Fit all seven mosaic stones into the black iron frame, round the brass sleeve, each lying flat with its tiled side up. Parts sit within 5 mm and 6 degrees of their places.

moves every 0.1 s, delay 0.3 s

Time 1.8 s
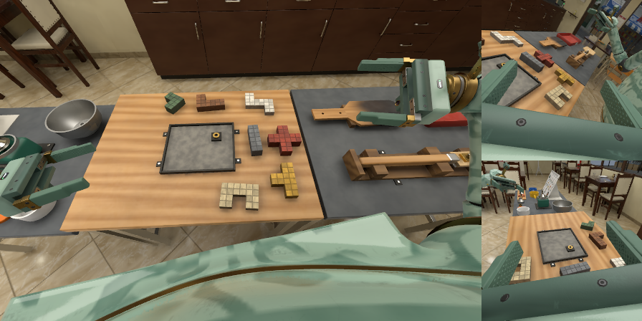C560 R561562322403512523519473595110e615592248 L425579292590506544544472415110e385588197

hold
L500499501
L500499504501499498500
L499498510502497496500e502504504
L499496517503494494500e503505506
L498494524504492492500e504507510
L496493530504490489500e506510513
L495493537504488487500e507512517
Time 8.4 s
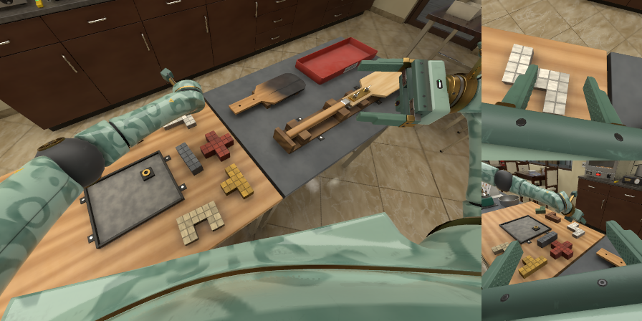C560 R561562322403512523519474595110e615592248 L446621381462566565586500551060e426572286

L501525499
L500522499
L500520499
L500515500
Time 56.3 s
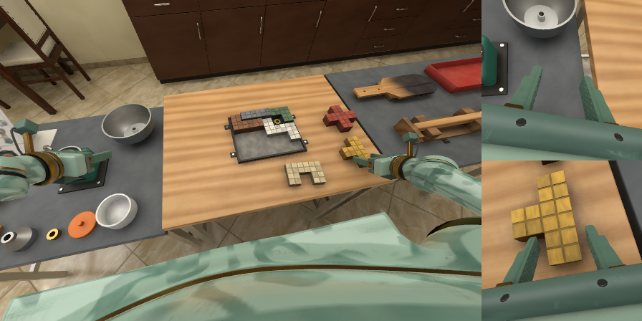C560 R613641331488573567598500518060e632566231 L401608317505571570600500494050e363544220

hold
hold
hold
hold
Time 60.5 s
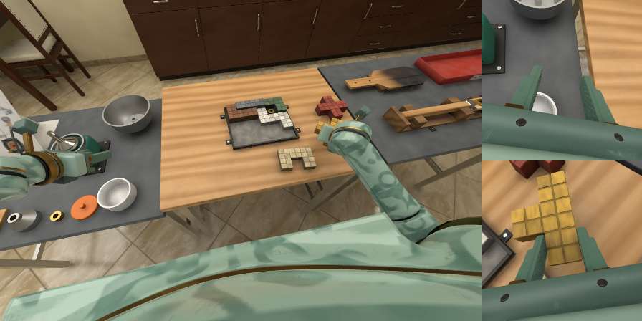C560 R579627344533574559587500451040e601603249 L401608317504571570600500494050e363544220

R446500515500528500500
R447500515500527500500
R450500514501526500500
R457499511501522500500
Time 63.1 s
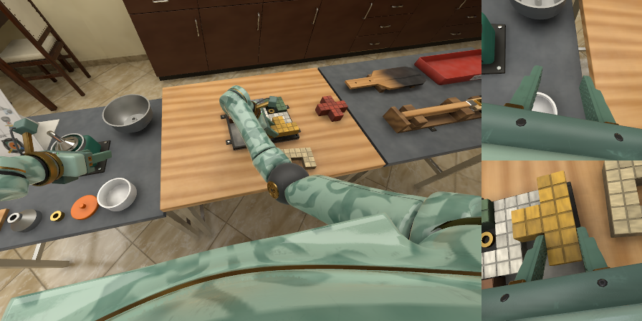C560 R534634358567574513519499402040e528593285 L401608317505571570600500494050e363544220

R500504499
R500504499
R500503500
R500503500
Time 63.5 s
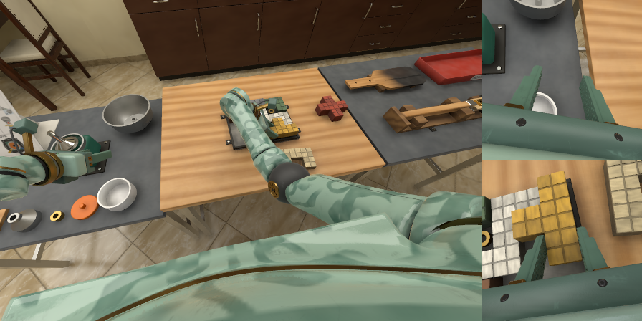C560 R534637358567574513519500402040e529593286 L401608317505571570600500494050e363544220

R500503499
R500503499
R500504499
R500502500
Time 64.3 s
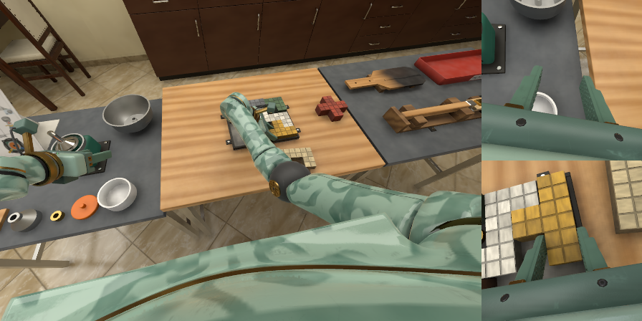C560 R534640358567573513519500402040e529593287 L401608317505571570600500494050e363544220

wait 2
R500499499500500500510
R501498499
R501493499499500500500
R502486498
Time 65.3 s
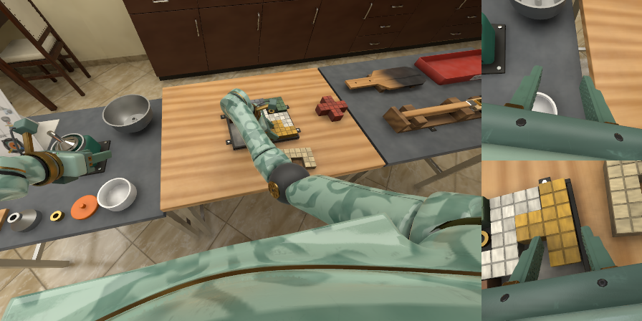C560 R535634357567573513519499402050e528594284 L401608317505571570600500494050e364544220

R505498497500501499508e511504502
R516497484500503500500e511513488
R529496470500505501500e512521475
R535497464500507501500e516522472
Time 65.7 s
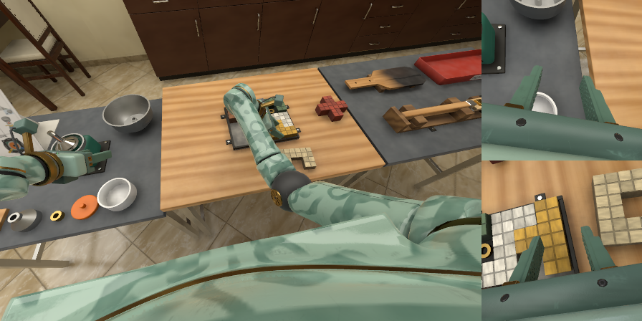C560 R538630354567573511517500401058e531597282 L401608317505571570600500494050e363544220

R533500466500507500500e517518475
R525505474499505500500e515514480
R516509483499503500503
R509513491
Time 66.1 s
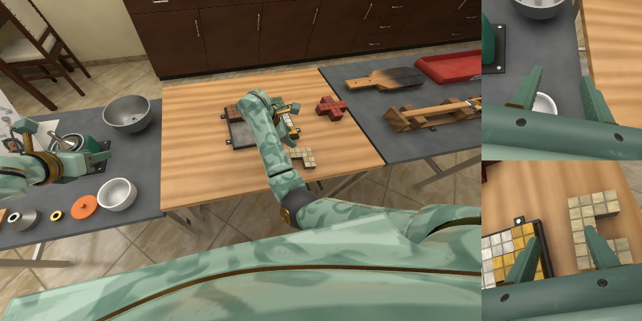C560 R550629341567574506509500400058e538606272 L401608317505571570600500494050e363544220

R504514496
R501508499
hold
hold
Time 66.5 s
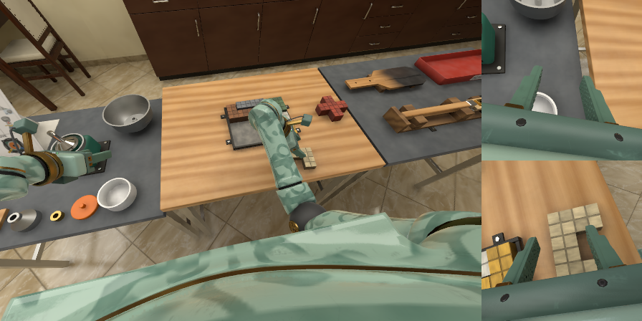C560 R555633336567574504507500400061e541608268 L401608317505571570600500494050e363544220

R500500500
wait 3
R499503500
R498506500
R498510500
R499512500
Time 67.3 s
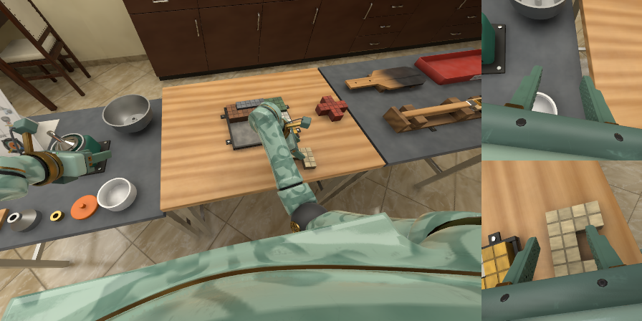C560 R555634336567574504507499400061e542609267 L401608317505571570600500494050e363544220

R500511500
R500508500
R499504500
hold
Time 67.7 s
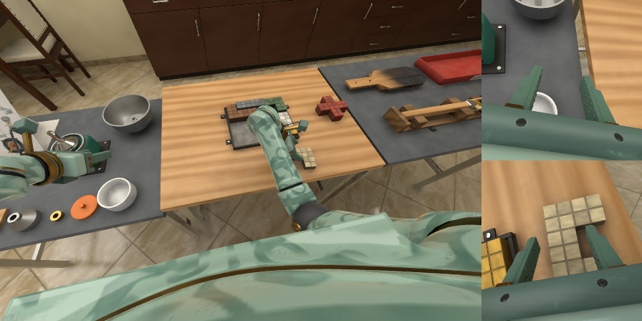C560 R554638336567574504507499400061e543609267 L401608317505571570600500494050e363544220

R500500499
R500500499501500500464
hold
hold
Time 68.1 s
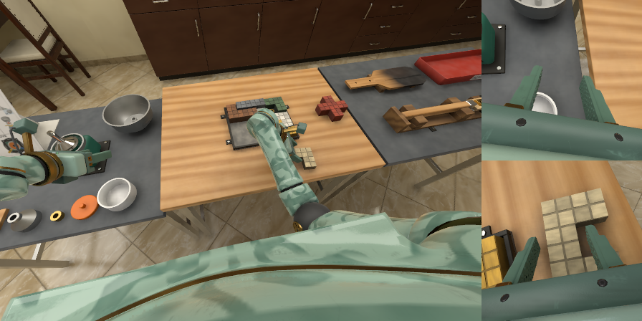C560 R554641336567574504507499400061e544609268 L401608317505571570600500494050e363544220

R501499500
hold
hold
R500491500
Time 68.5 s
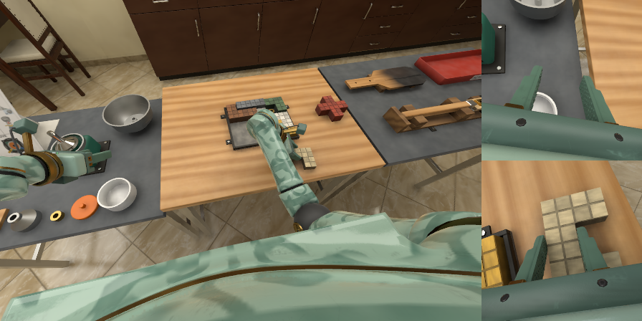C560 R554641336567574505507500400040e544609267 L401608317505571570600500494050e363544220

R499482500500498500500
R494471503500495500500
R489465506500491499500
R482469510500484499500
R476478514500477500500
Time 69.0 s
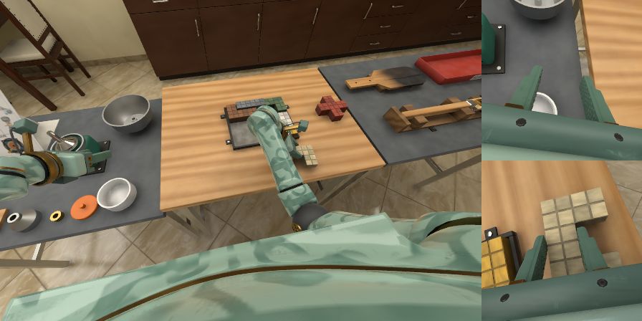C560 R554636336566575506509500400040e543609267 L401608317505571570600500494050e363544220

R472488516500474500500
R469495517500472500500
R467499518500471500500
R467500518500470500500
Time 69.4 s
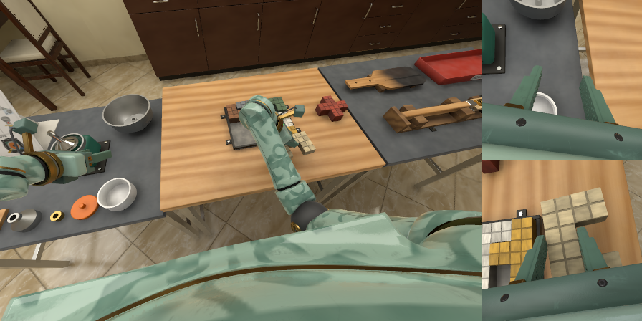C560 R544625342561574526539500408040e544608269 L401608317505571570600500494050e363544220

R467499517500470500500
R467499516500471500500
R466499516500471501500
R466499516500471501500
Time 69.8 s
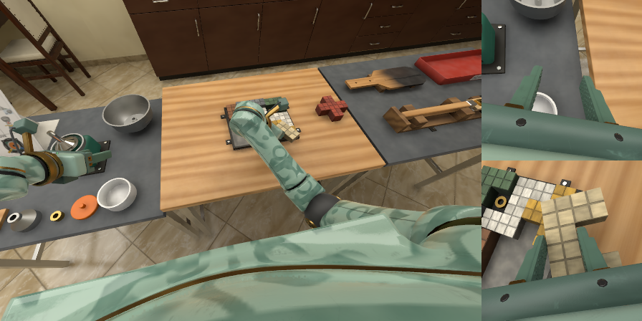C560 R529625350545574550574500433040e553608275 L401608317505571570600500494050e363544220

R465499516500470500500
R465499515500470500500
R466498514500471500500
R468498513500473501500
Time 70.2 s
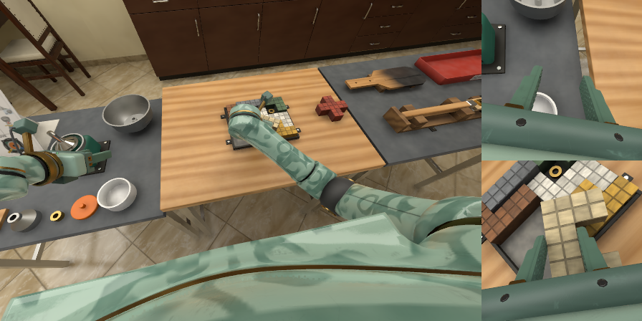C560 R516625356523574563594500465040e561604281 L401608317505571570600500494050e363544220

R473498510500478501500
R480498507500483500500
R489500504500490500500
R495504502500495501500
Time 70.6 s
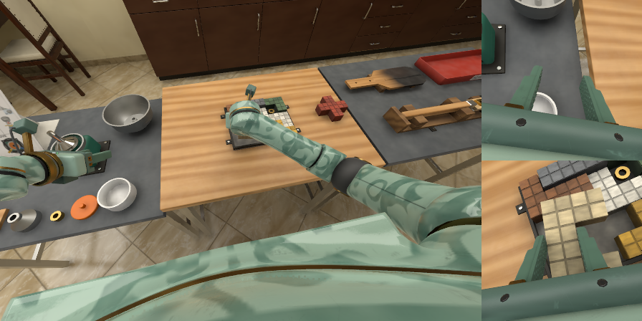C560 R502625362496574567600500506040e567597291 L401608317505571570600500494050e363544220

R498509501
R500510500
R501507499
hold
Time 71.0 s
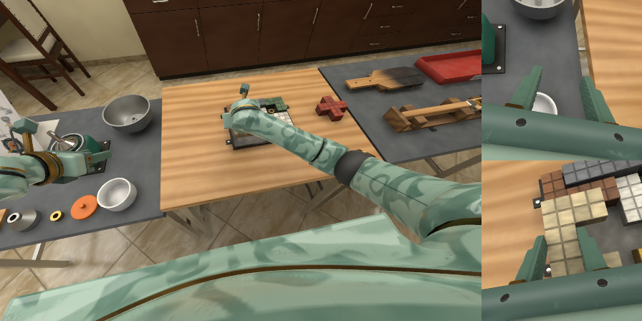C560 R498628364487575565598501519040e569594294 L401608317505571570600500494050e363544220

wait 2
R500498499
R500499498
R500500497500499500500
R499500497
R500500498
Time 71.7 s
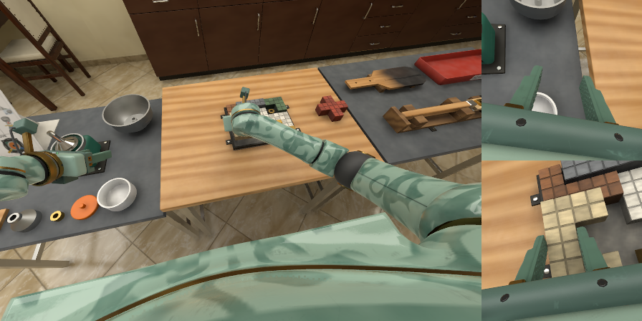C560 R498630364487575565598501519040e569595294 L401608317505571570600500494050e363544220

R500502498
R500503499
R500504499
R501504499
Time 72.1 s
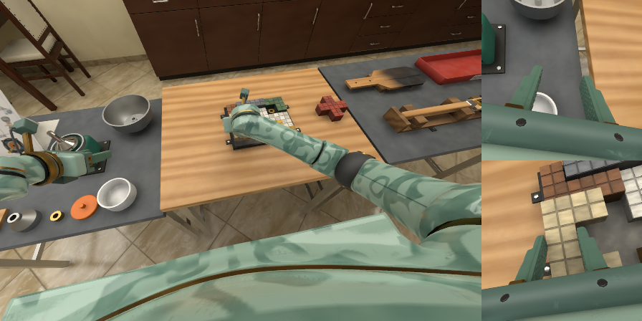C560 R497631363486575565598501520040e569595293 L401608317505571570600500494050e363544220

R501504499
R501503500
R500503500
R500504499
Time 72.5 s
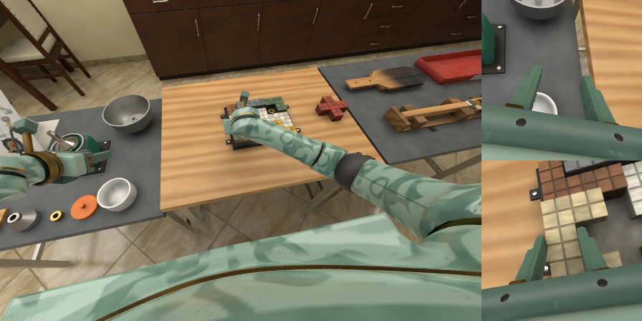C560 R498633362486575565598501520040e569595293 L401608317505571570600500494050e363544220

R500504499
R500503499
R500503499
R500504499
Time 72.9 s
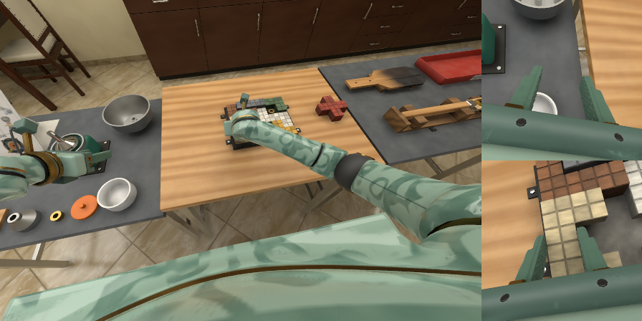C560 R498635363486575565598501520040e569596292 L401608317505571570600500494050e363544220

R501504499
R500503499
R500504499
R500504499
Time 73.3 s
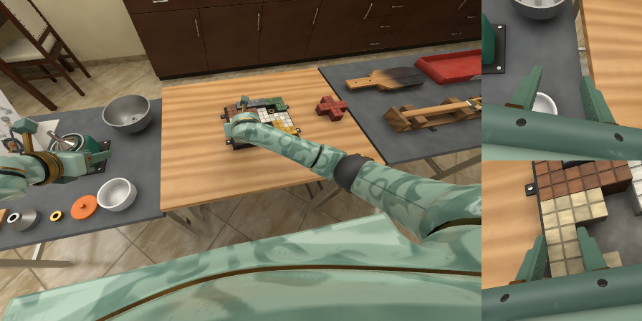C560 R498638363486575565598501520040e569596292 L401608317505571570600500494050e363544220

R501504499
R501503499
R500498499500500500500
hold
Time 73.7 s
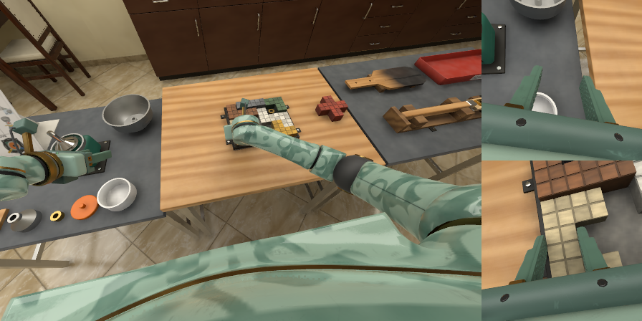C560 R498640363486574565598501520040e569596292 L401608317505571570600500494050e363544220

R500498500
hold
hold
hold
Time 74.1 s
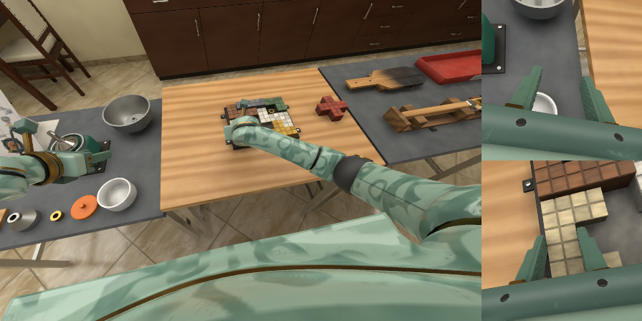C560 R498640363486574565598500520040e568596292 L401608317505571570600500494050e363544220

R501499499500500500510
R501498499
R501493499
R502486500
R507478502
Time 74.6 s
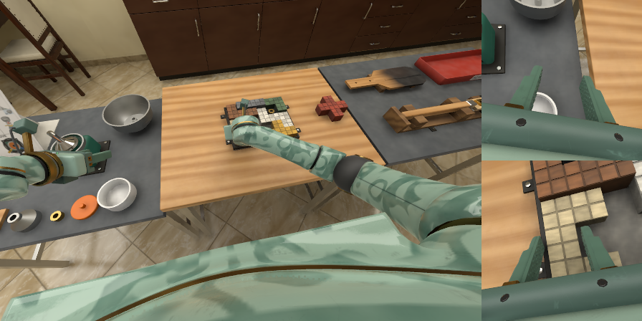C560 R498639363486574565598501520050e569596292 L401608317505571570600500494050e363544220

R514475504499500500500
R526480507498500499500
R538489511497500499503
R549496514497500499500
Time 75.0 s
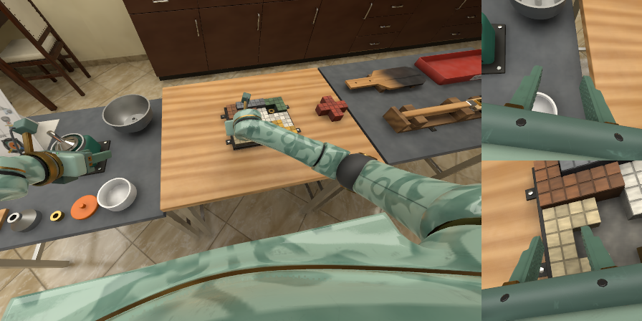C560 R501631363486575565598501520050e572595293 L401608317505571570600500494050e364544220

R556498515497501500503
R559499515496501500500
R558500515496500499503
R558500516497500499500
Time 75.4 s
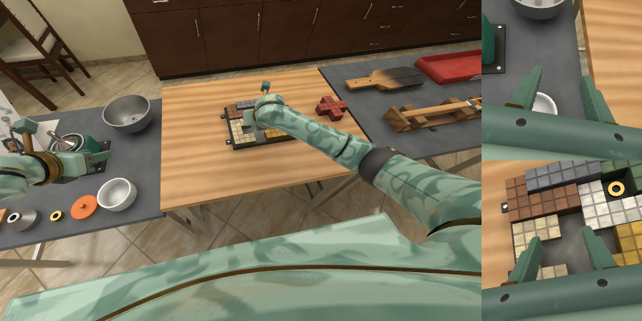C560 R517628368487577562598500520055e582591294 L401608317505571570600500494050e363544220

R559500516497500499500
R559499516496501499500
R560499516496501499500
R559500516496500499500e518486494
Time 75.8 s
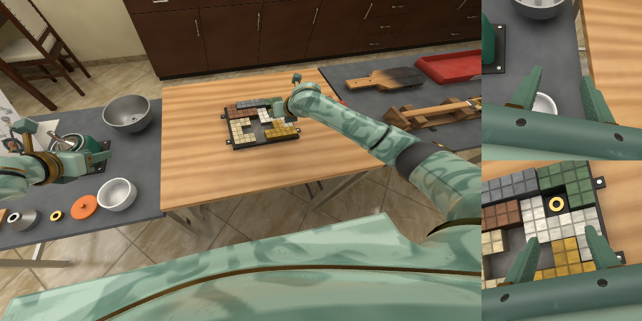C560 R545629375488581558598500519058e601581291 L401608317505571570600500494050e363544220

R557500515497500499500
R553500513497501499500
R546499512497501500500
R533499509498500500500
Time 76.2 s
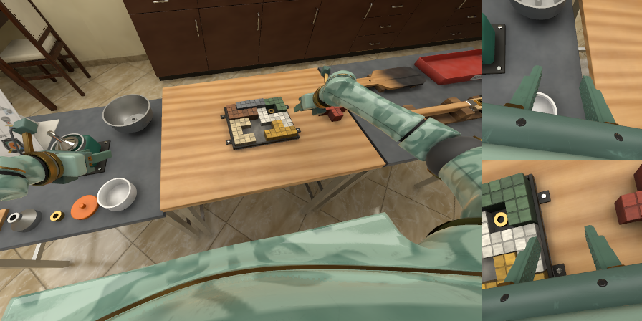C560 R570629382490584553598500519058e609575289 L401608317505571570600500494050e363544220

R521499505
R510499502
hold
R500500500
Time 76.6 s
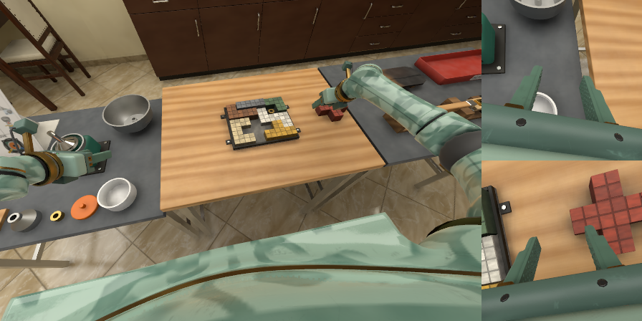C560 R585629386490586551598501518058e611572289 L401608317505571570600500494050e363544220

R500500500
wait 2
B502498500
B507492500
B513485500
R502502501499500500500 B519478500
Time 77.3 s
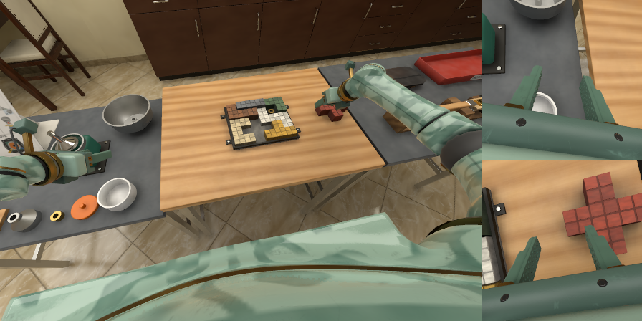C560 R586629386490586551598500518058e611572290 L401608317505571570600500494050e364544220

B522474500
B523473500
B521476500
B516482500
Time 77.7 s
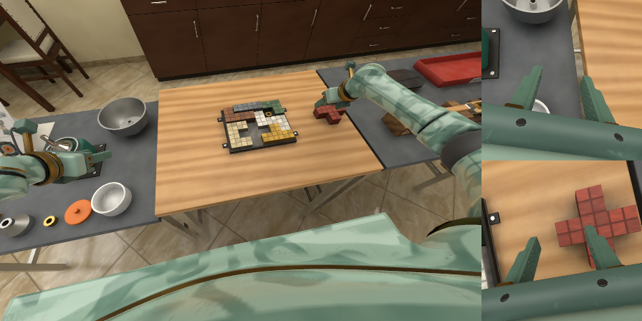C560 R586629386491586550598500518058e612572291 L401608317505571570600500494050e365544222

B509489500
hold
hold
hold
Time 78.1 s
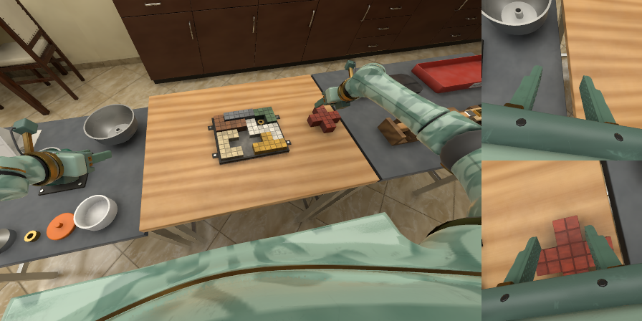C560 R586629386490586550598500518058e611571289 L401608317504571570600500494050e363544220

hold
hold
hold
hold
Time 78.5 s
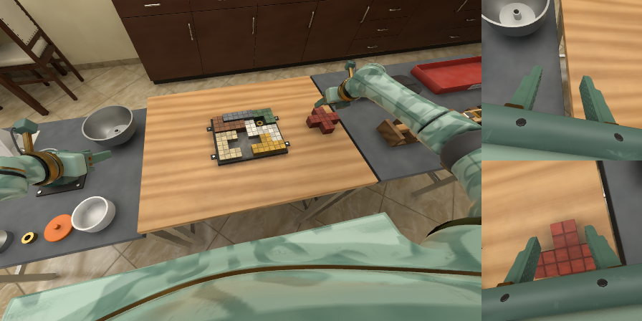C560 R586629386491586550598500518058e611572290 L401608317505571570600500494050e364544220

R500499500
hold
hold
R500502501
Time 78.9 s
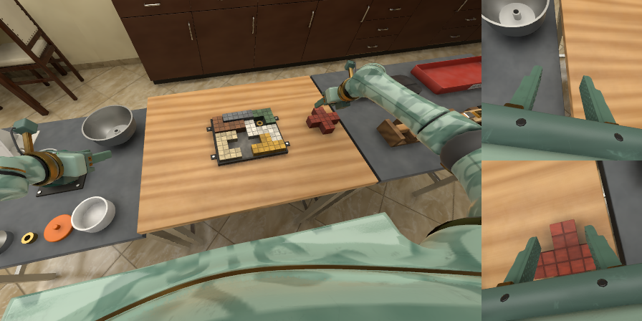C560 R586629386491586550598500518058e611572290 L401608317505571570600500494050e363544220

R500506502
R500511502501499500500
R499515501
R499516501
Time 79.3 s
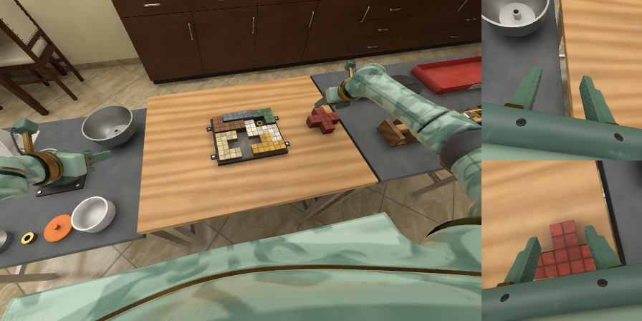C560 R586630387491586550598500518058e610572290 L401608317505571570600500494050e363544220

R500515500
R500512500
R500508499
R500504499
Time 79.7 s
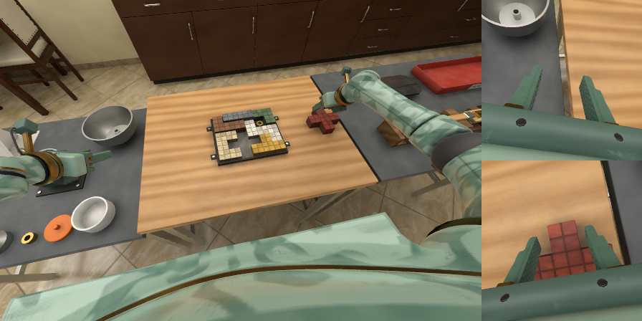C560 R586636387490586551598500519058e608575290 L401608317505571570600500494050e363544220

hold
hold
R500499500500500500466
hold
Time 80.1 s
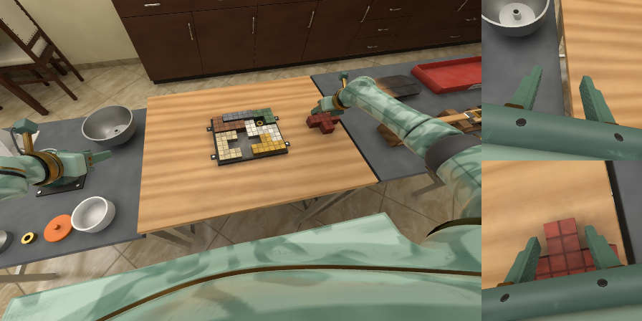C560 R586639387490586551598500519058e607576290 L401608317505571570600500494050e363544220

hold
hold
hold
hold
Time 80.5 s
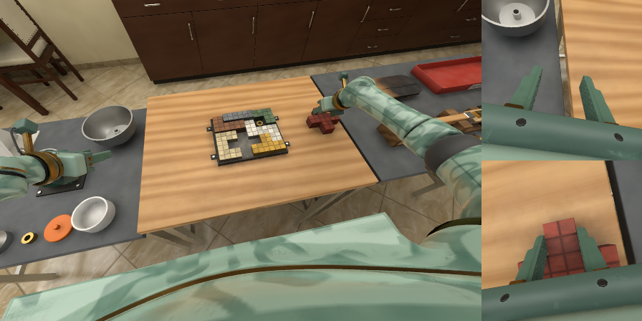C560 R586639387490586551598500519040e607576291 L401608317505571570600500494050e363544220

R500496500
R500492500
R500486500
R500482499
R500481498
R500484499
R501490500
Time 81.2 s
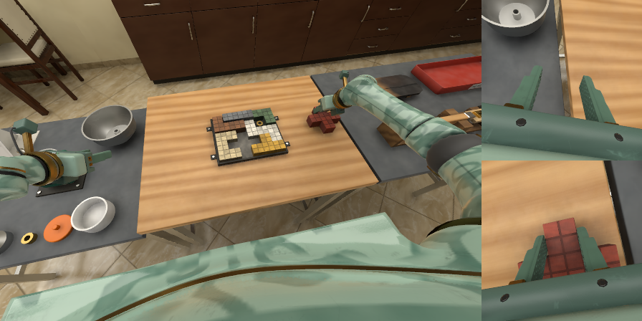C560 R586636387490585551598500519040e608574290 L401608317505571570600500494050e363544220

hold
hold
hold
hold
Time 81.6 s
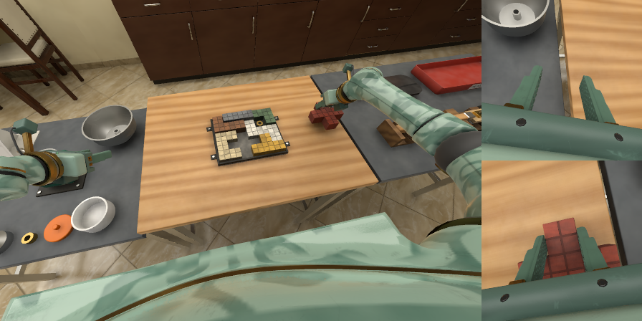C560 R586632387490585551598500519040e610573290 L401608317504571570600500494050e363544220

R499497498499500500500
R498494498
R497487498
R491481496
R480478492
R468481487
